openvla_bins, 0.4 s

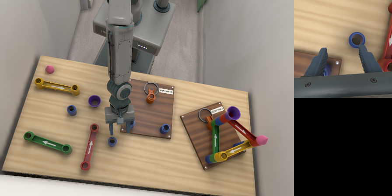R -113 136 917, -7 77 63, -97 8 -21, 56. Base. Camera 1769, 17 -36 -92

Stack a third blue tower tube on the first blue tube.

109 147 120 125 126 126 129 128 128 128
